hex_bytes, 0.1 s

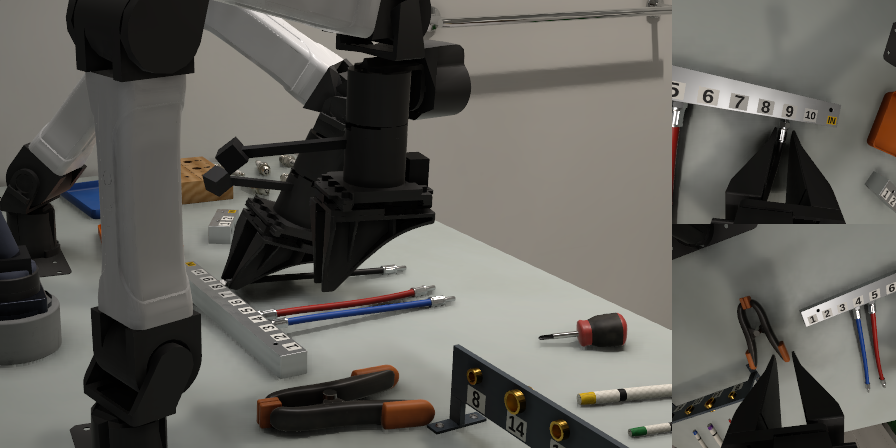R -4 359 984, -2 100 -1, -30 0 95, 21. L -112 454 1237, -41 91 -2, -47 -20 86, 19. Camera 1278, 1 30 95, 100 -2 0

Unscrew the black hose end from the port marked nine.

800800800800800800B847FA7EB8018EF80D871A9F
